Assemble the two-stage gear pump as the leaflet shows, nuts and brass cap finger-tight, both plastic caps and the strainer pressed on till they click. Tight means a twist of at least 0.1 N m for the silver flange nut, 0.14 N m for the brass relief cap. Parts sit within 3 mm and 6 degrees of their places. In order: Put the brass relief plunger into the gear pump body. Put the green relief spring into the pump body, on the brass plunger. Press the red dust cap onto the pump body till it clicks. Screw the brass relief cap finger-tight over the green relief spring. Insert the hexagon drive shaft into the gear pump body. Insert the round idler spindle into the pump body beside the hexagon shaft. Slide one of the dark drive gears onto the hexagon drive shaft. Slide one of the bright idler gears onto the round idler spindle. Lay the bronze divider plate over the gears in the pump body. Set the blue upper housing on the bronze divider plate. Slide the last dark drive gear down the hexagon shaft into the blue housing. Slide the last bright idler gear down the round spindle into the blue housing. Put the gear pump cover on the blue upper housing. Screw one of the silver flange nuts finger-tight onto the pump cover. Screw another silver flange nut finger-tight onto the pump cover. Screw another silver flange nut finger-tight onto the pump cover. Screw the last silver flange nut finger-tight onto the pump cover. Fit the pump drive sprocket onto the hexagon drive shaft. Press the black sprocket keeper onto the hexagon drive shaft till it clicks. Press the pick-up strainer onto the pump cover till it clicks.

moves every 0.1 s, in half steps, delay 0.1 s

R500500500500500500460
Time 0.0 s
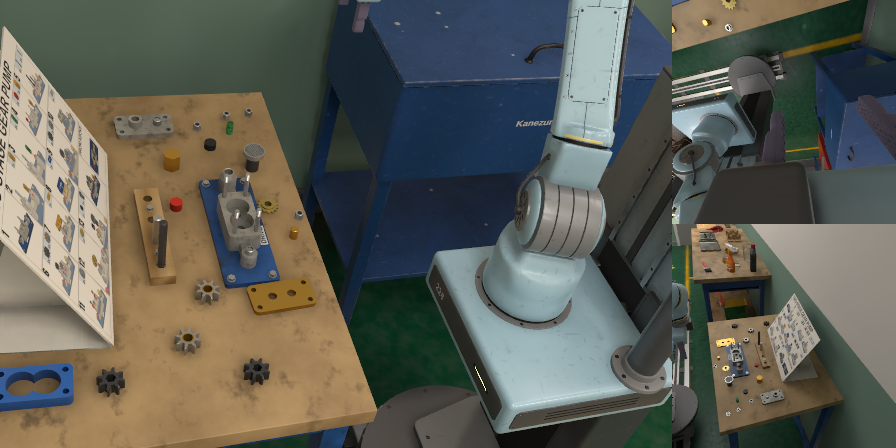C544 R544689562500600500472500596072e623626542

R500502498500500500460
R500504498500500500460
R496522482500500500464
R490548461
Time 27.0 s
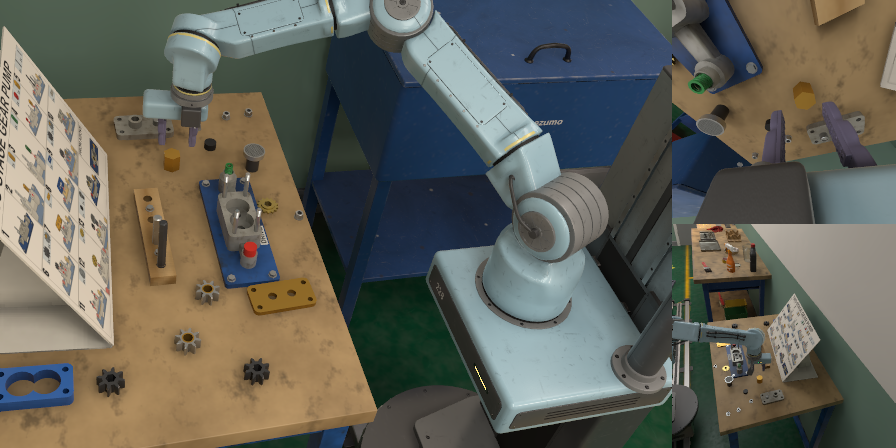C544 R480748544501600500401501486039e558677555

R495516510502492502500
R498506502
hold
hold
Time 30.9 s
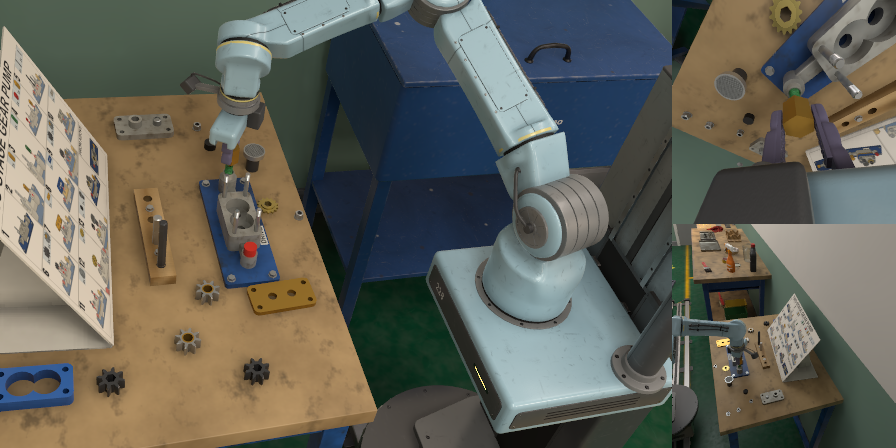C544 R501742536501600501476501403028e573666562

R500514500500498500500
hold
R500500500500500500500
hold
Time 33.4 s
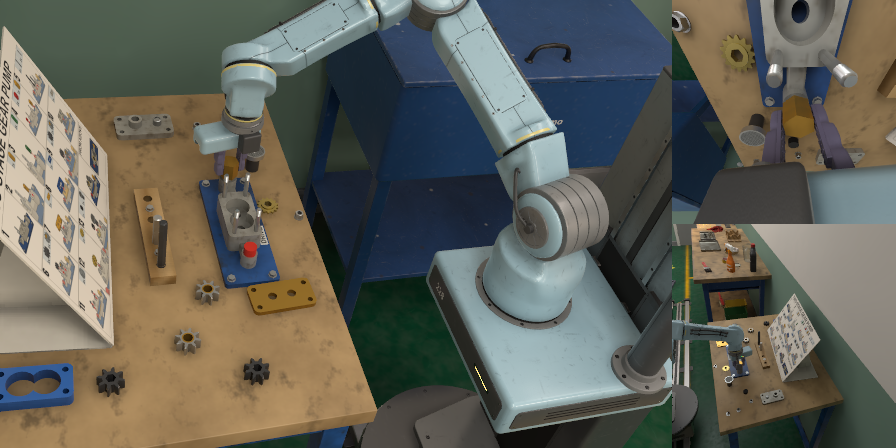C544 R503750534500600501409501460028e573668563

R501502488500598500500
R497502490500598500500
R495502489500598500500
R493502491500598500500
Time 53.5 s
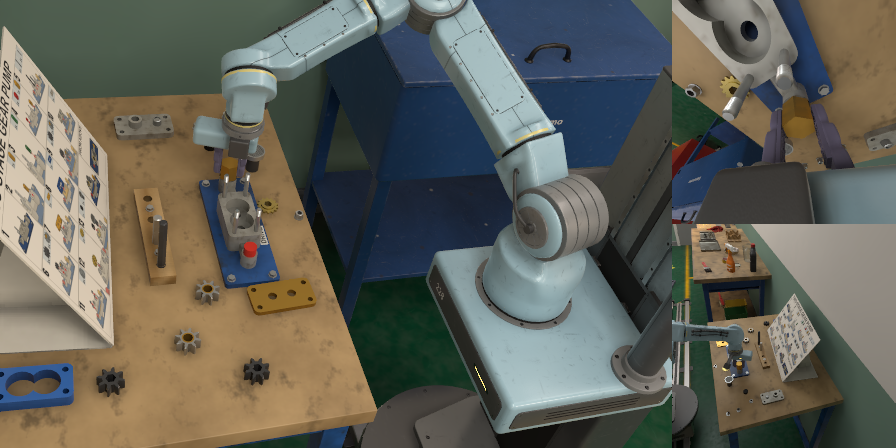C544 R503751533501600501400501506028e572670564

R493500491500596500500e492504495
R493500491500598500500e492504497
R491500493500600500500e490502495
R488500495500602500500
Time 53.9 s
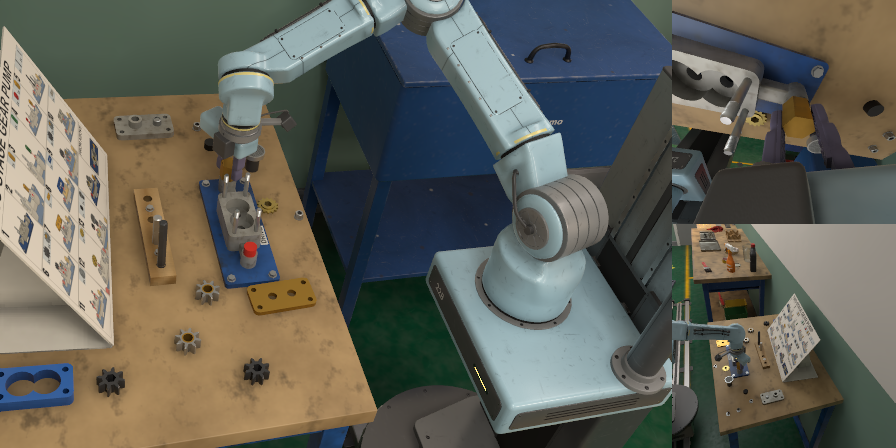C544 R502751530501600501436500576028e570670562

R488500497500600500500
R488500499500598500500
R488500501500600500500
R487500505500602500500
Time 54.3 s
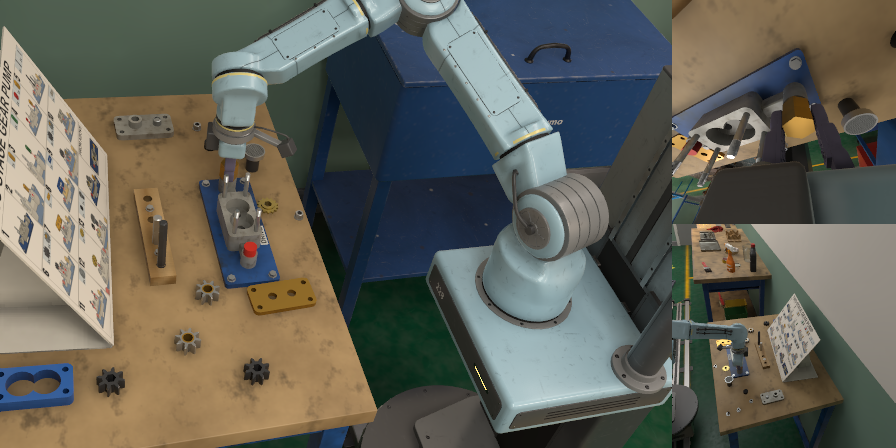C544 R500751529501600500505500600028e568670561

R489500507500604500500
R489500509500604500500
R491500509500604500500
R493500511500604500500
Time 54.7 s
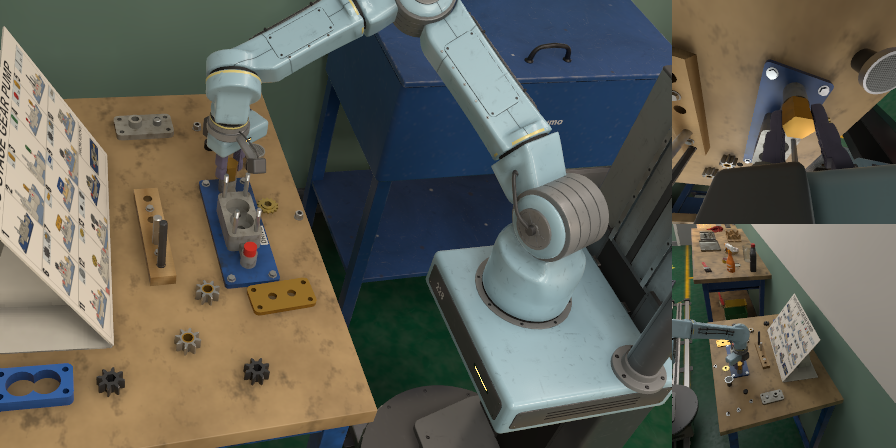C544 R497751530501600500573500568028e567669559

R497500512500604500500e502502502
R499500514500602500500
R501500512500600500500
R503500512500598500500e503482490
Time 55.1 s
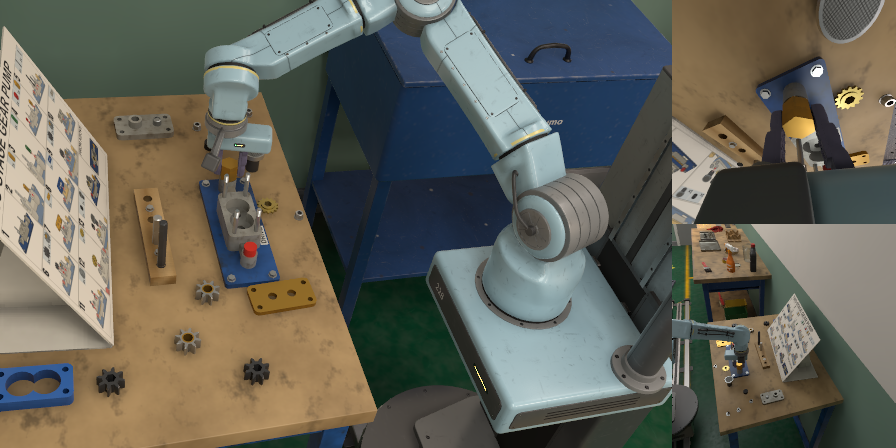C544 R496751533500600500600500497028e567669559

R505500511500598500500
R507500511500596500500
R507500509500592500500
R507500507500574500500
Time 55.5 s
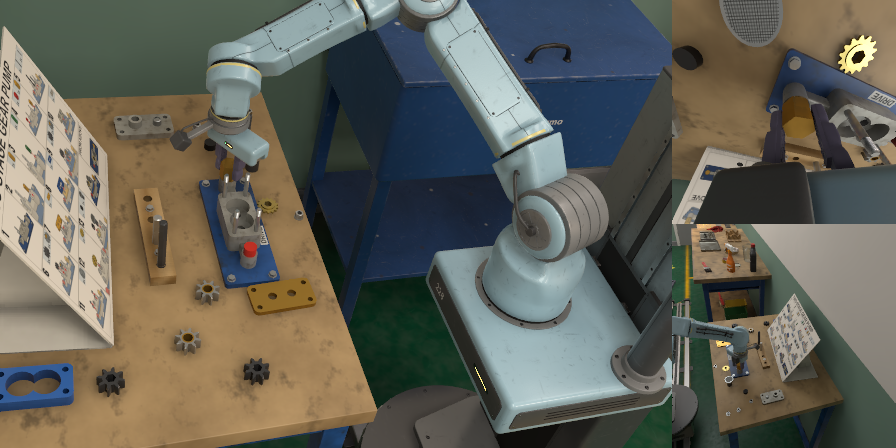C544 R497751535500600500572500431028e568666558

R506500503500554500500
R504500500500532500500
R502500500500516500500
hold
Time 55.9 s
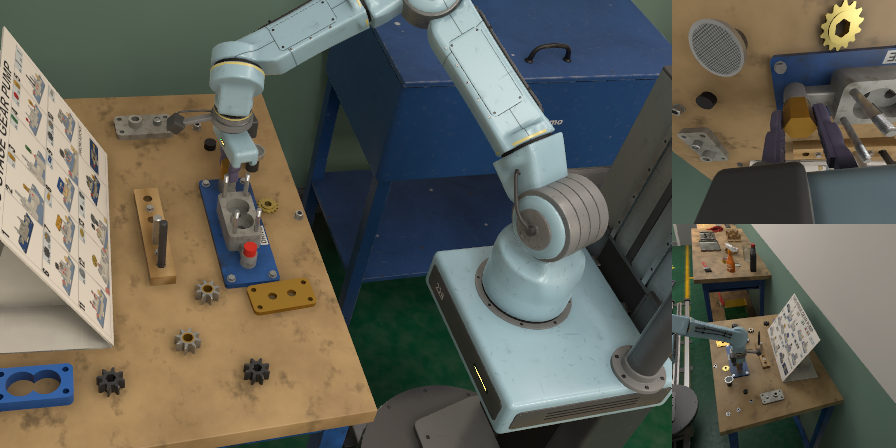C544 R498751536500600500541500409029e569664557

hold
R500500498500504500510
R500500498500504500508
hold
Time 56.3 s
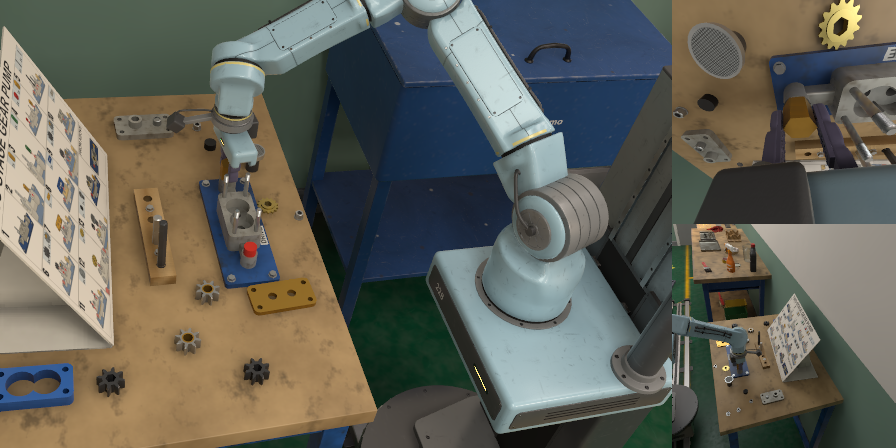C544 R498751536500600500539500408029e569664557

hold
R500500498500500500500
hold
hold
R500482500
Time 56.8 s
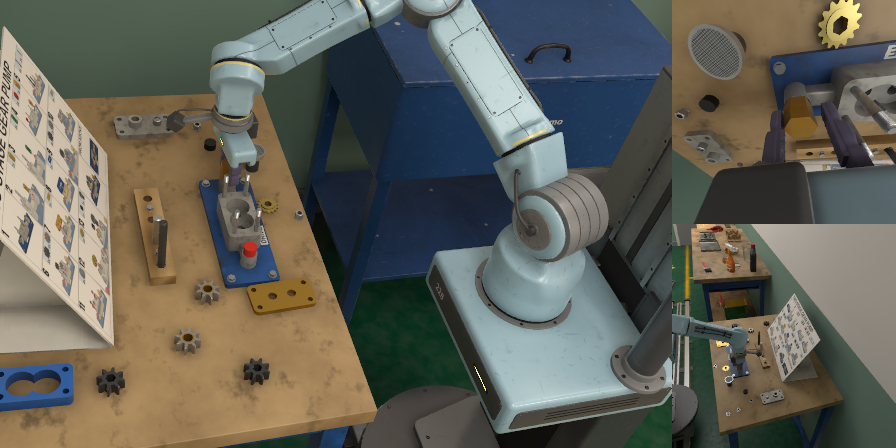C544 R498751536500600501538501408037e569664557

R500462500
R500432500
R498416498500498500485
R492426481500496500500
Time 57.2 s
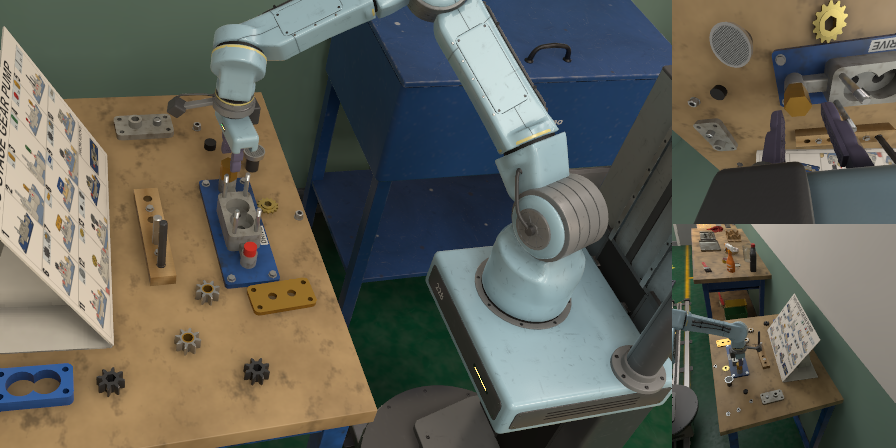C544 R498741536500600501538501408037e571660556

R483454462500492498500
R470478431500486498500
R463492406500482500500
R456500389500480500500
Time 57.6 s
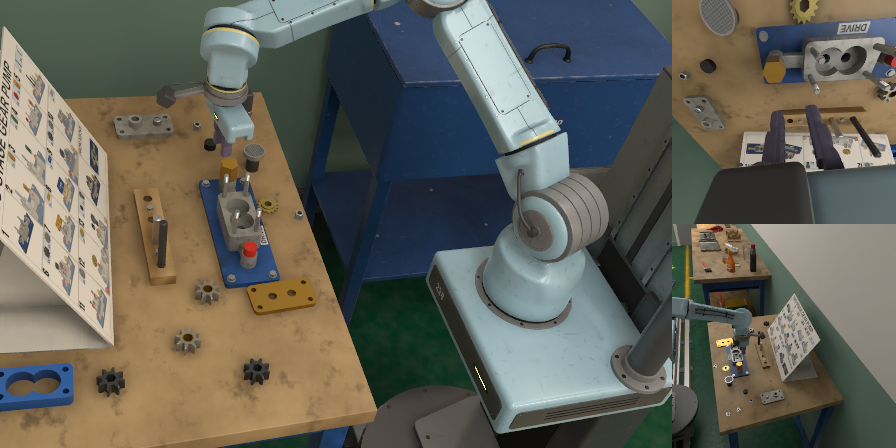C544 R494732525500600500545500411022e569655550

R453502383500478500500
R453500383500476500500
R454500387500478500500
R463500406500482500500
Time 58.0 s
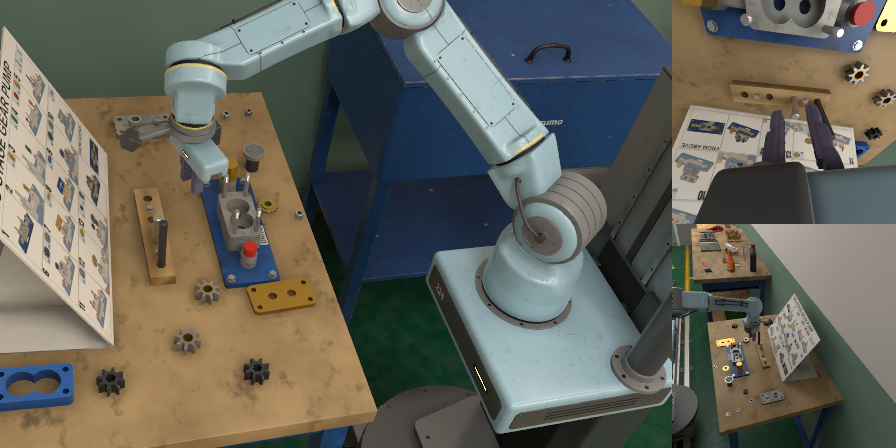C544 R483732500500600500560500420022e556658536

R471500427500486500500
R481500450500490500500
R487500465500492500500
R492500481
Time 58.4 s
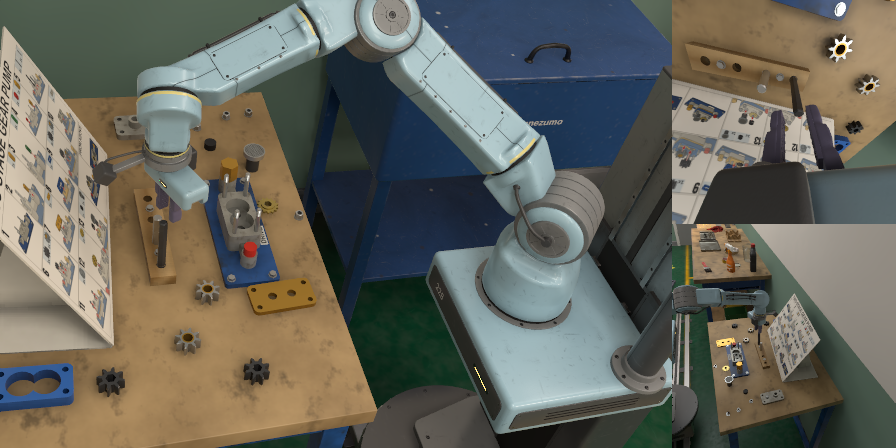C544 R478732486501600501567500426022e547662525

R495500491500498502500
hold
hold
hold
R500500498
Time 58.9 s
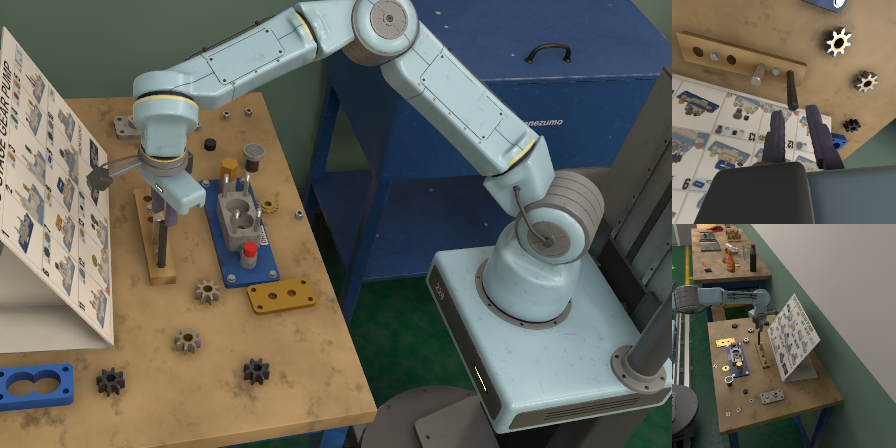C544 R477732484500600501568501427022e546663523

hold
R500500500
hold
hold
hold
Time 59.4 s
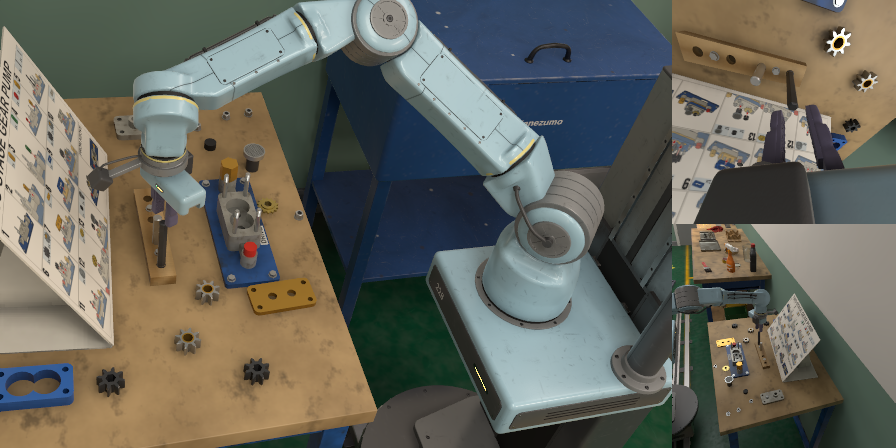C544 R477732484500600501568501427022e546663523

R500508498500496500500
R500518498500494500500
R500534498
R502548500
R502554500
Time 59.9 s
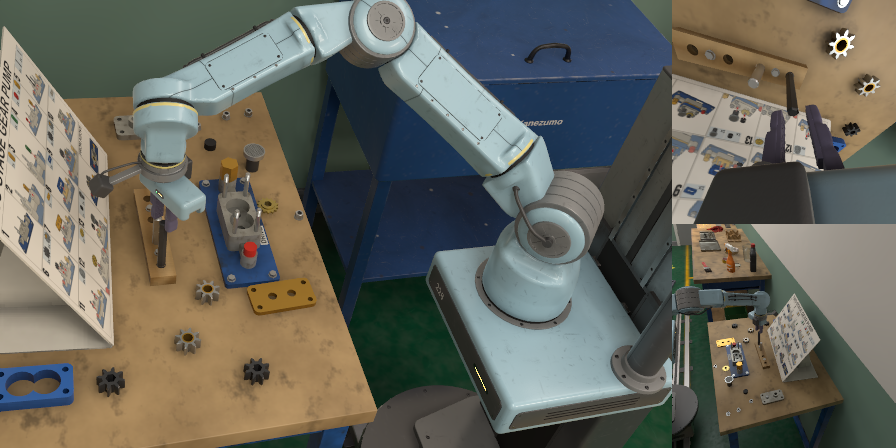C544 R477736484500600501570501429022e545665523

R500552500
R502538498
R504524496
hold
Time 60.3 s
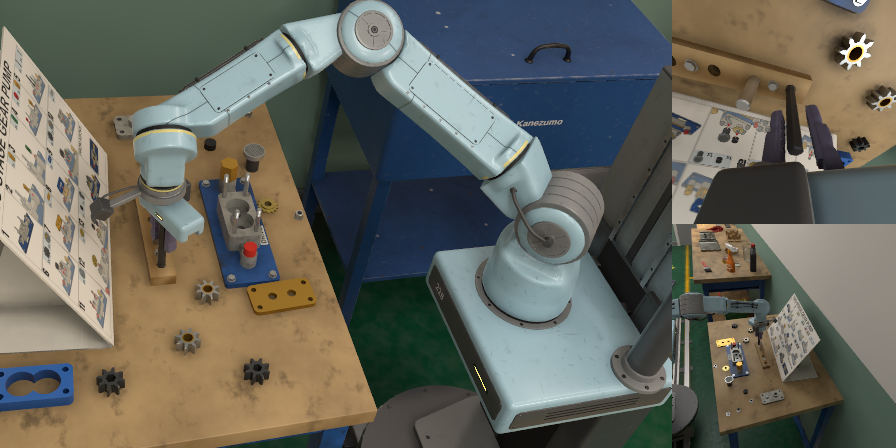C544 R477746483500600501570501429022e543670524

R500504500
hold
R500500500500500500478
hold
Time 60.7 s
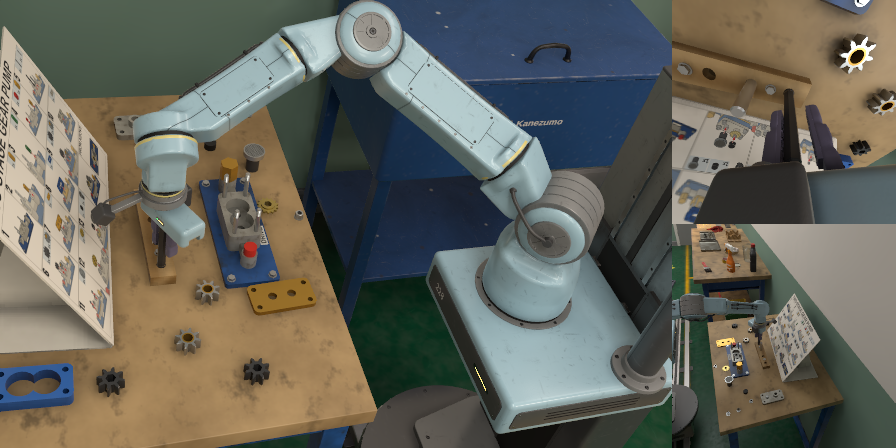C544 R477748483500600501570501429022e543670525

hold
hold
hold
hold
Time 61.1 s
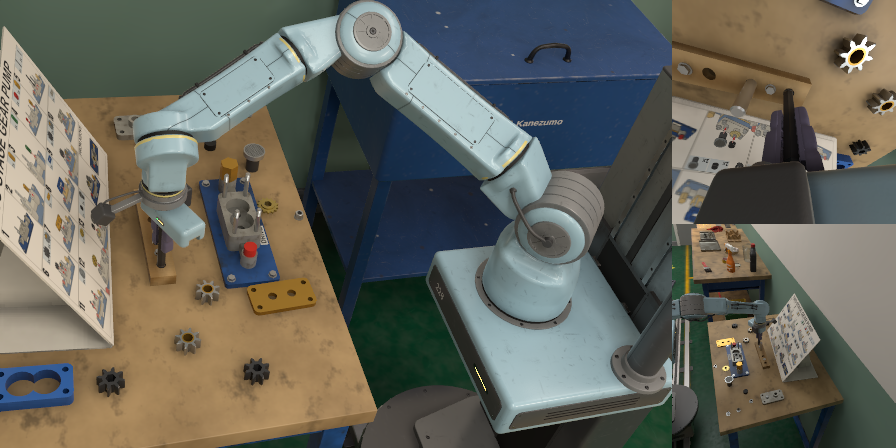C544 R478748483500600501570501429011e543670525

hold
hold
R500482500
R500460502500498500500
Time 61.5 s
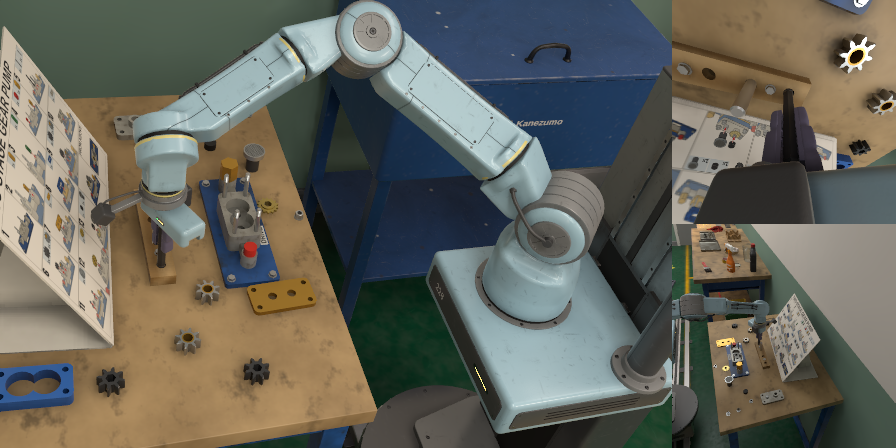C544 R478747483500600501570500429011e543670525

R505432507500492500500
R515412513500482500500
R539406530500460500500
R562416548500436500500
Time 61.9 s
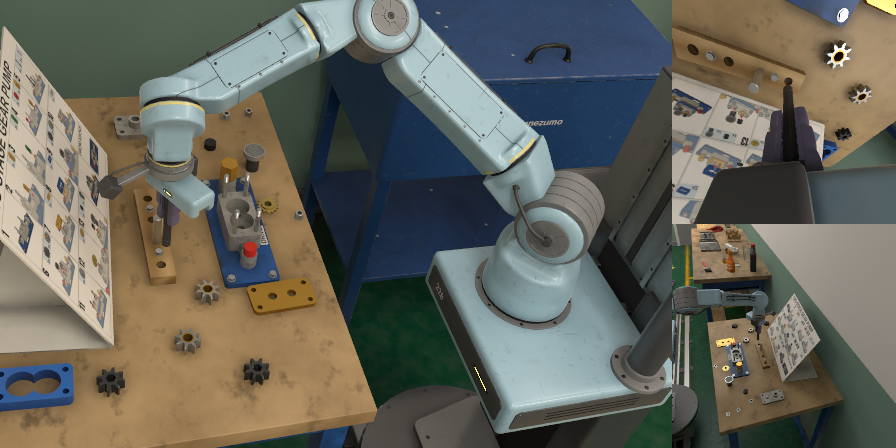C544 R479734485500600500575500434011e547663525

R580444564500414498500
R590474569500406498500
R579494562500416498500e568480569
R564504550500430498500
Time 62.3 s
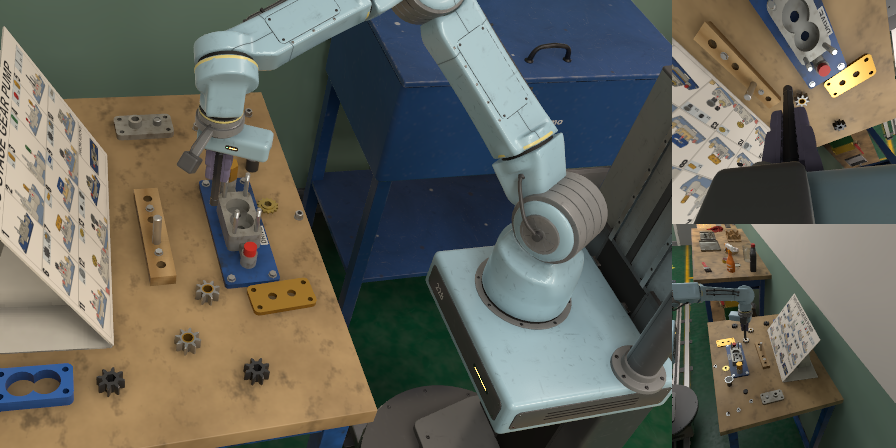C544 R497722499500600500600500493011e563651537

R545528534500450498500
R530552523500468500500
R517570514500482500500
R509576507500492500500
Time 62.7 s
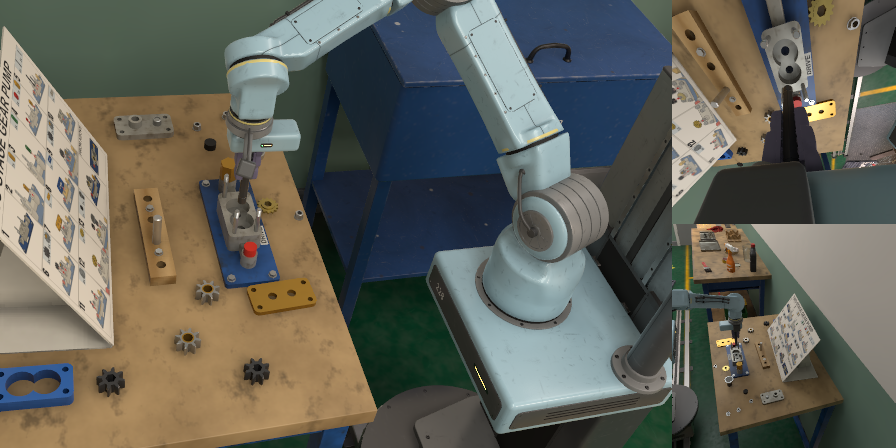C544 R506729505500600500596500527011e570652547

R504560502
R502538500
R500520500
R500510500
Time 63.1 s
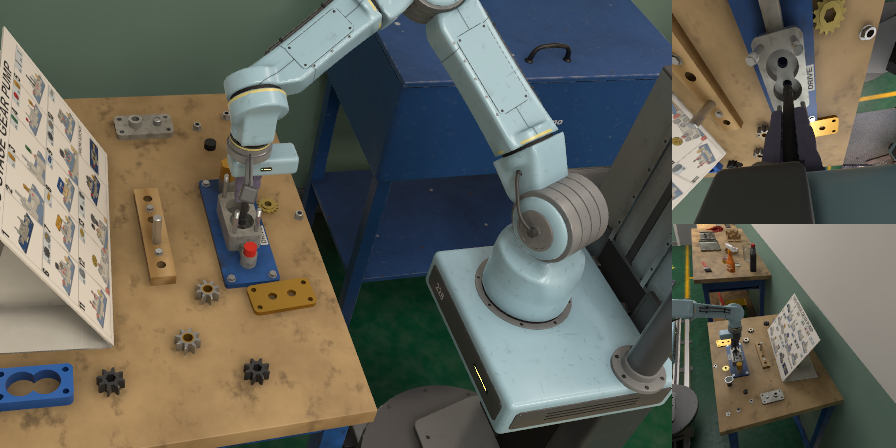C544 R507741506500600500596500529011e567658550

hold
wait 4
R500502500
R500504500
R500508500
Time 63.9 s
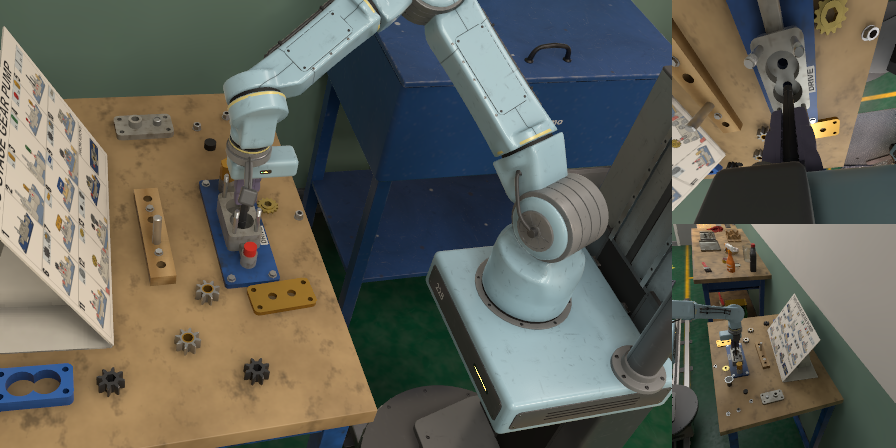C544 R506742506500600500596500528011e567659551

R500510500
R500512500
R500514500
R500516500
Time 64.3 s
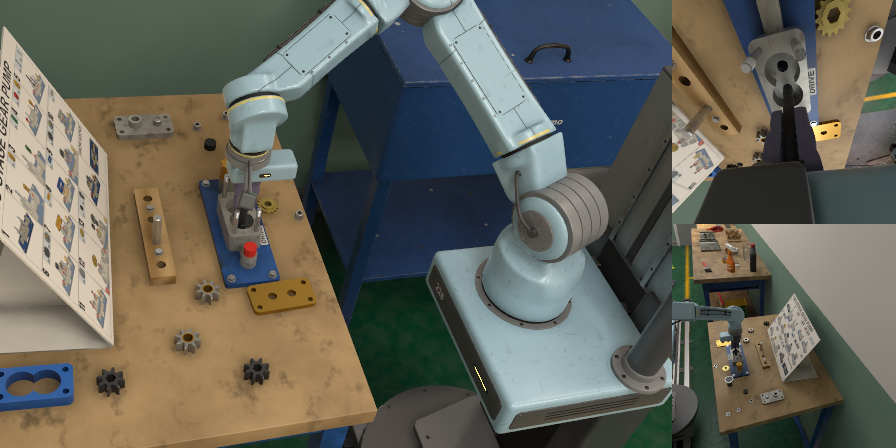C544 R507744506500600500596500528011e566660551

R500518500
hold
hold
hold
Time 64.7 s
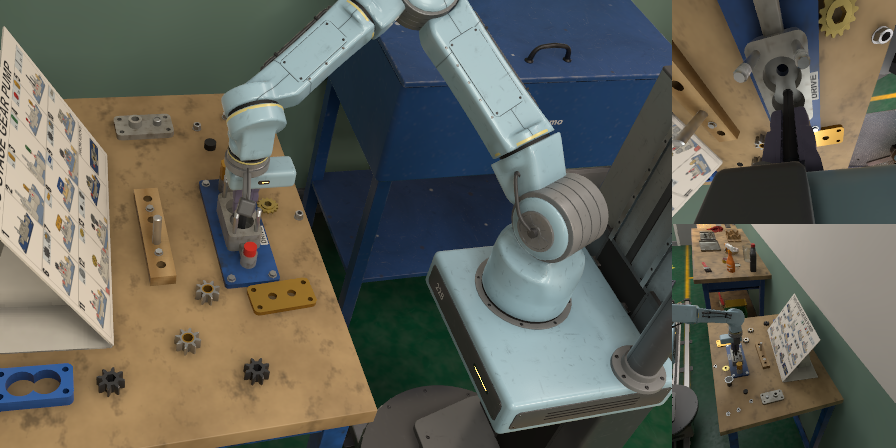C544 R506747506500600500596500528011e565662551

R500500500500500500510
R500500500500500500506
hold
hold
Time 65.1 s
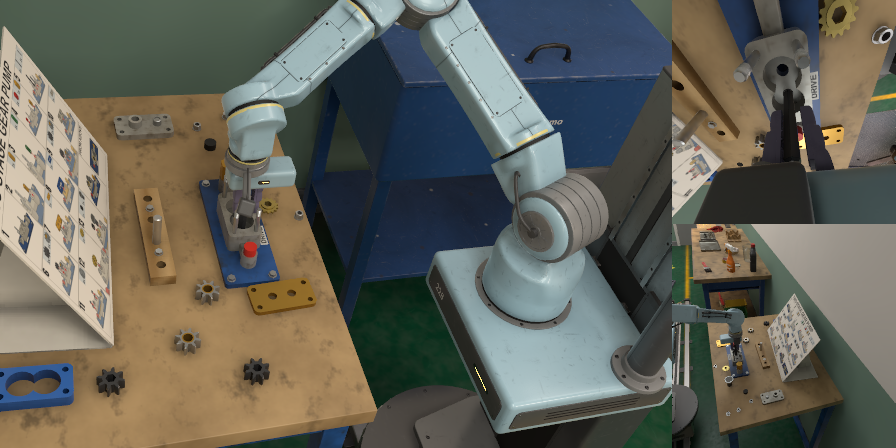C544 R506747506500600500596500528017e565662551

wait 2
R498484500
R498462500
R498434500
R496420498500500500507
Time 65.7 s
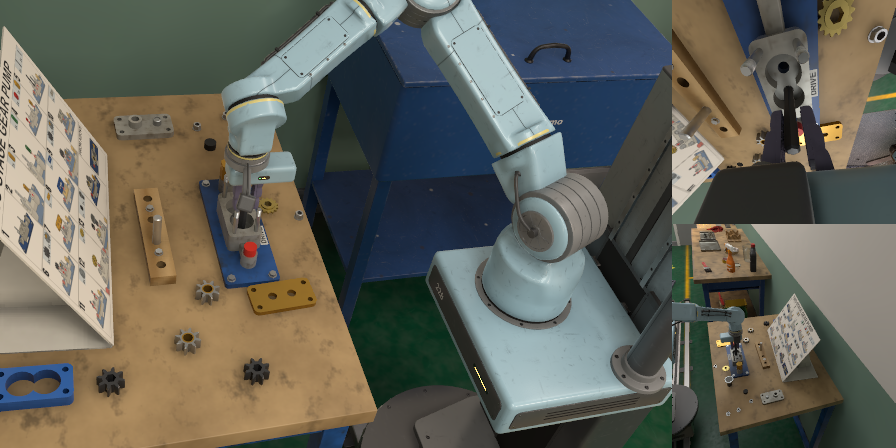C544 R506745506500600500596500529017e566659551

R487434493
R471460489500504500500
R442484479500510500500e458516472
R414496470500512500500
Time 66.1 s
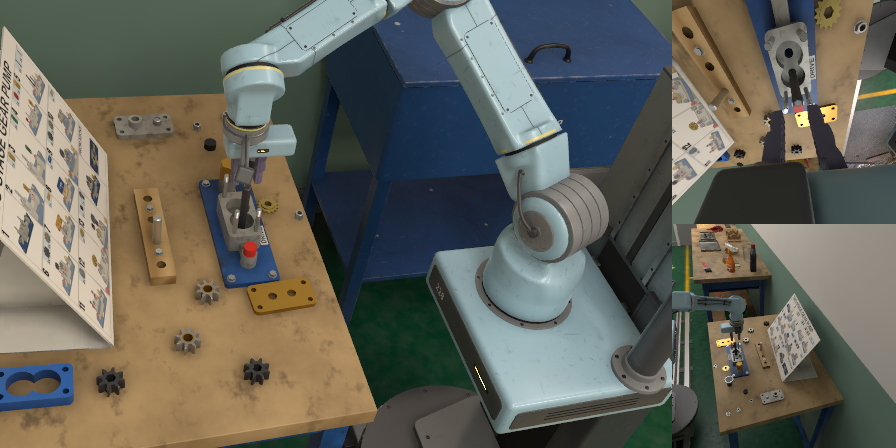C544 R503730505500600500596500527024e568653547

R401506465500514500500
R401512463500516500500
R416532470500514500500
R436554478502510500500
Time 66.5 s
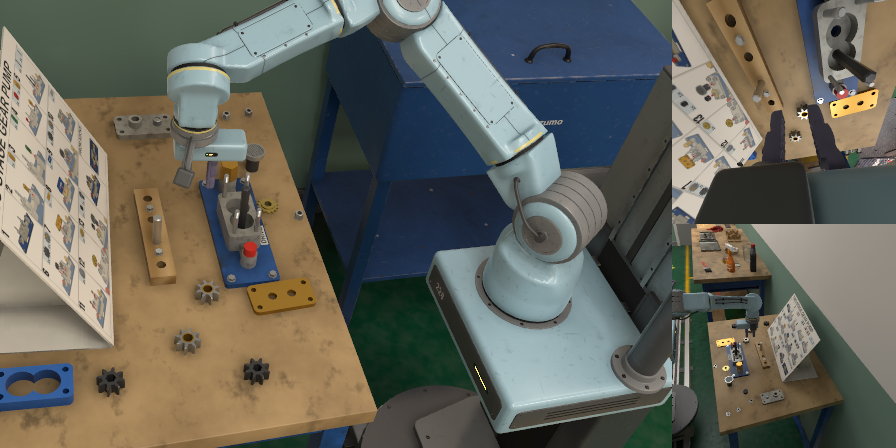C544 R483730498500600500599500517024e553661536

R457556486502506502500
R473544489500504502500
R486526497
R494510499
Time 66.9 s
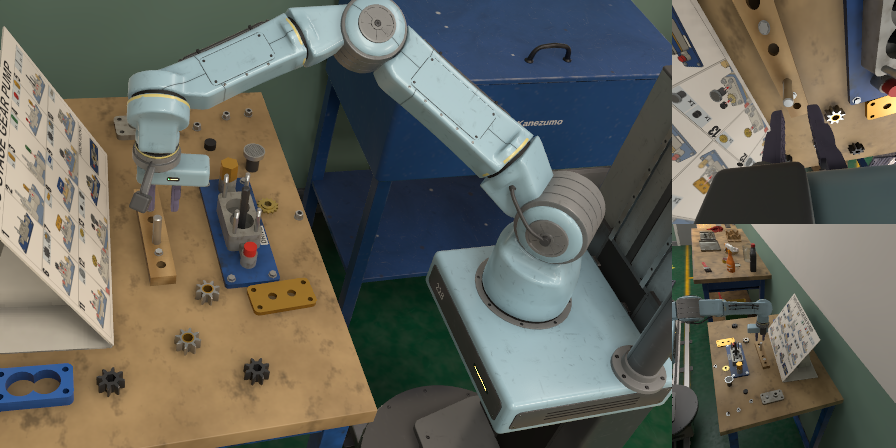C544 R473740494500600501599499512024e544671529

hold
R500502500
hold
hold
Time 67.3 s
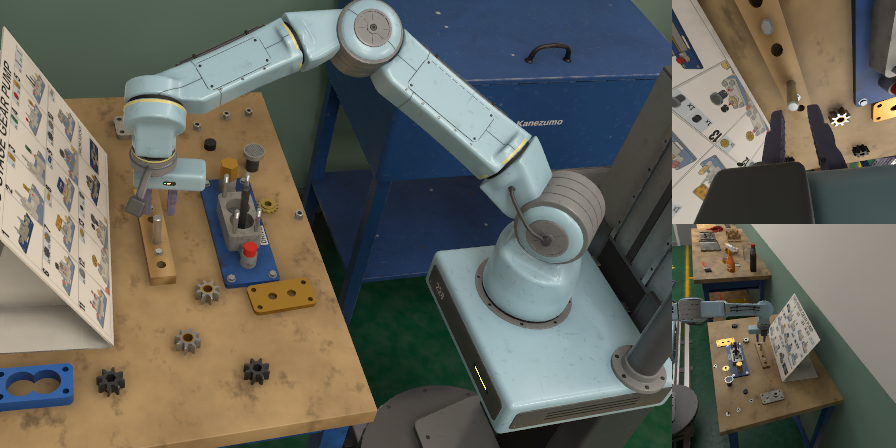C544 R472742494500600501599500511024e543672529

hold
R500506500
R500512500
R500524500
R502530500
